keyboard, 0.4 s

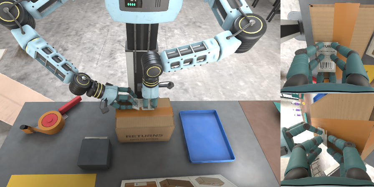R -36 558 385, 83 56 3, -56 83 -2, 14, tips 18 -21 130, 19 9 132, -19 6 131, -19 -23 131. L 43 564 386, 1 100 0, 4 0 -100, 16, tips 19 16 131, 19 -16 131, -19 -16 131, -19 16 131. Base. Camera 739, 1 79 61, 100 -1 0

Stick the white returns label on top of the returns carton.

R> a34 r14 s2 z2 thumb 0 -2 1 L> a1 x1
